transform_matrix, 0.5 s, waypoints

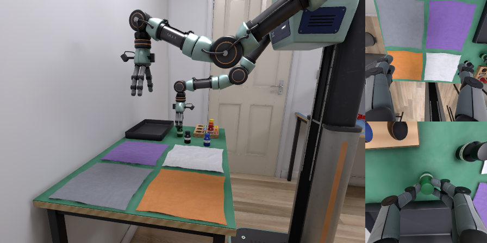R 546 -280 68, 0 0 -100, 0 100 0, 18, tips 0 -18 145, 12 17 146, -12 18 147. L 613 126 314, 0 0 -100, 0 -100 0, 126, tips 0 75 145, 12 -74 147, -12 -74 147. Base. Camera 341 850 386, 16 -96 -24, -98 -17 2
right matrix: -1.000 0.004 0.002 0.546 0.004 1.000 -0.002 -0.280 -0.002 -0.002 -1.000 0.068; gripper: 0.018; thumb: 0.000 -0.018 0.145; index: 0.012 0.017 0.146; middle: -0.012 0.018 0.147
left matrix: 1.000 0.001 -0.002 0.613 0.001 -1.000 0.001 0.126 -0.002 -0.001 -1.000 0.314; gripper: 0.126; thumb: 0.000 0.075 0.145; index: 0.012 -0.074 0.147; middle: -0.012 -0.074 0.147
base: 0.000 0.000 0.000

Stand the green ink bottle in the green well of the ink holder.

right matrix: -1.000 -0.001 -0.001 0.537 -0.001 1.000 0.001 -0.282 0.001 0.001 -1.000 0.108; gripper: 0.003; thumb: 0.000 -0.006 0.141; index: 0.012 0.009 0.143; middle: -0.012 0.008 0.143
left matrix: 1.000 0.001 -0.001 0.613 0.001 -1.000 0.001 0.126 -0.001 -0.001 -1.000 0.314
